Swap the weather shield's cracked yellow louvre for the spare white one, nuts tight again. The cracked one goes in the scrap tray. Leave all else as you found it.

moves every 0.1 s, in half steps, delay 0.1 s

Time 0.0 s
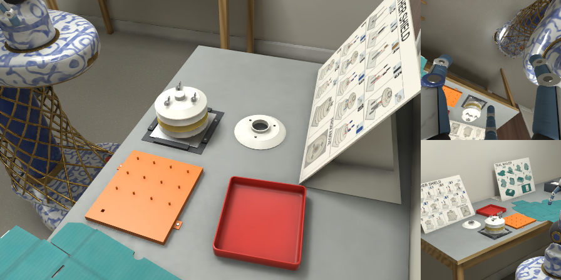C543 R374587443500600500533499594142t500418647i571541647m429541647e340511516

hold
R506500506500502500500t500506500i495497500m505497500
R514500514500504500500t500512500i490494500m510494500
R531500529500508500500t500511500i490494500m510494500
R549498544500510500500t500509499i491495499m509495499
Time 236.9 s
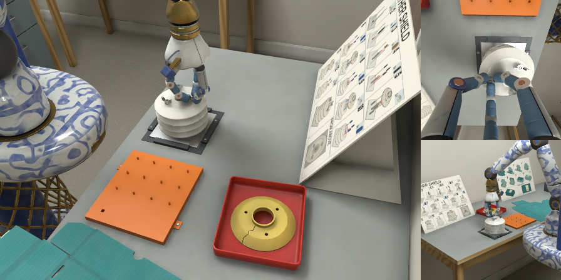C543 R485626426500600500438500579011t500487647i512506647m489506647e420515418

R499500501501616499500t500505500
R500500503500622500500t500502498i492499497m507495496
R500502503500622500500t500504497i489499497m511493495
R500502503500622500500i491499498
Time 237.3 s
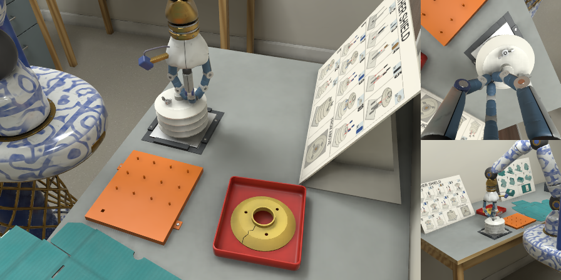C543 R485626426500600500512500599006t500492647i512503645m489507648e419515421

R499500501500620500500m508496496
R501502501500620500500i492500497m507496496
R501502501500622500500t500504498i491499496m508495496
R501502501500622500500i489498495m509495495
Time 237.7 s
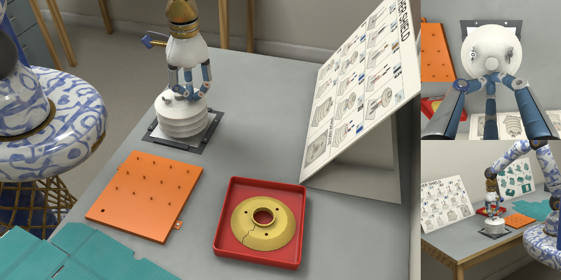C543 R485626426500600500585500553002t500493645i511501646m493504646e419515424

R500502500501622499500t500505497m510494494
R501502499501622499500t500506497i488498494m511494494
R501502499500622500500e503504523
R501502499500622500500m510494494
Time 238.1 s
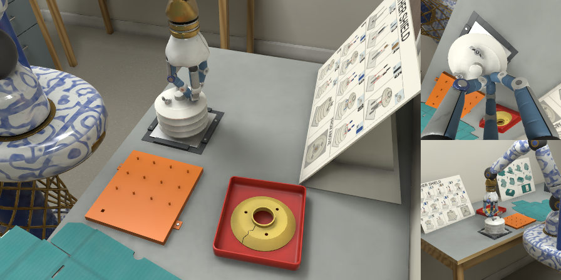C543 R485626426500600500594500467001t500493645i510501646m493504646e419515427

R501502499501620499500
R501502499501620499500
R501502499501622499500
R500502497500622500500
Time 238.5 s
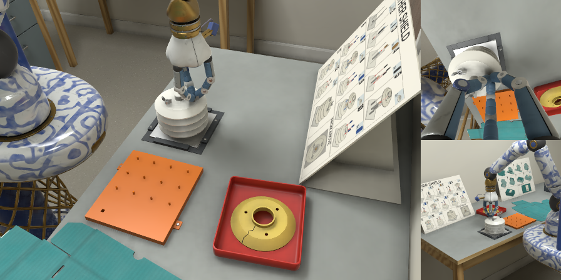C543 R486626426500600500533500405001t500494645i510501646m493504646e419516432

R500502497500622500500
R500502497500622500500
R499502499501622499500
R499502499500622497500
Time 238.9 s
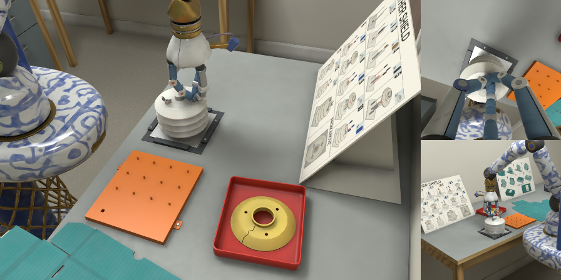C543 R486626426499600500446500416000t500493645i510500646m493504646e420516436

R497504497499620499500e501506533
R497502497500612500500i489497495
R499502499500572500500t500501498i493500496m506497496
R499500499t500494500i501504499m497502499
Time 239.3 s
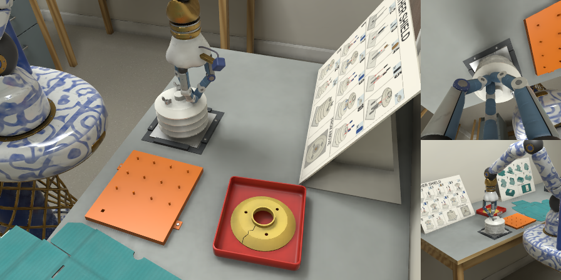C543 R486626426500600500401500487000t500494645i510500646m493504646e420517441

R499492499499504501500t500489502i506507501m492505501
R500486500499492501500t500490502i507508502m491506501
R499486501500450500500i506508502
R499492501500406500500i503506501m497502500
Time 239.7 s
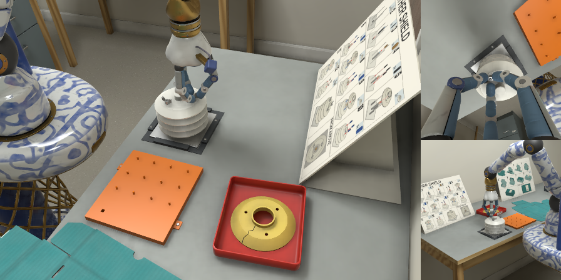C543 R486624426500600500400500497015t500484646i515505646m487507646e419517442

R500496500500384500500i500502500
R500498500500380500500
R500498500500378500500i499499500
R499498499500380500500
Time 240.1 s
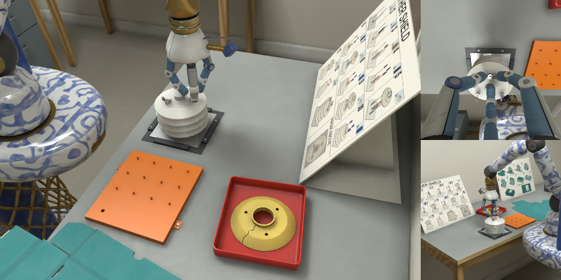C543 R485623426500600500431500428022t500482647i517510647m484509646e418516437

R500500500500380500500
R500500500500380500500
R500500500500380500500
R499500501499380501500
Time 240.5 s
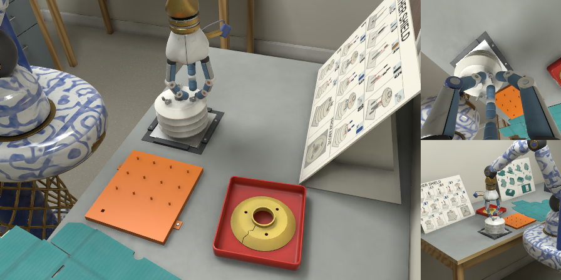C543 R485623426500600500513500401021t500482647i516509647m484509646e418515432

R500500500499380501500
R500498500501378501500
R500498500501380501500
R500500500500380500500
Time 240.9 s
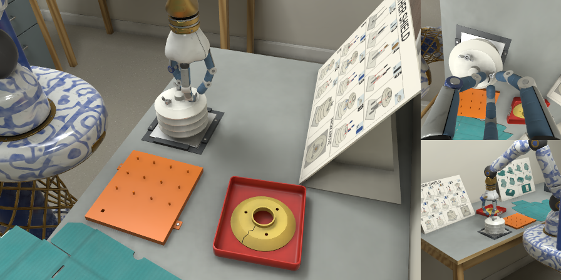C543 R485623426500600500585500448021t500482647i516509647m484509646e418515429

R500500500500380500500
R500500500499380501500
R500500500499380501500
R499500501500378500500
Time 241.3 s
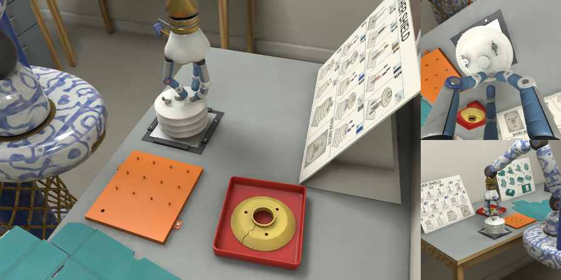C543 R485623426500600500594500533021t500482647i516509647m484509646e418514425

R499500501500380500500
R500498500500380500500e500500494
R500498500499380501500
R500500500499380501500
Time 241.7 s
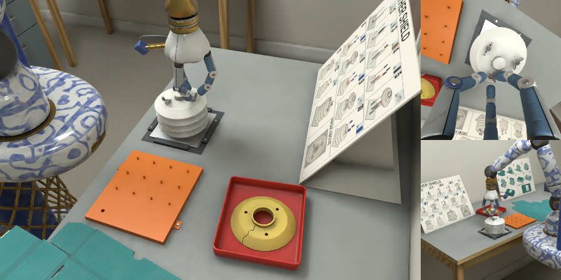C543 R485623426500600500533500594021t500482647i516509647m484509646e418514423

R500500500500380500500
R500500500500386500500
R500500500500424500500
R500500500500464500500
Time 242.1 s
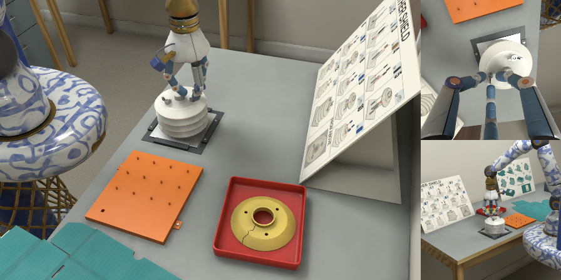C543 R485623426500600500449500586021t500482647i516509647m484509646e418514421

R500500500500488500500
hold
hold
R499508499500480500500
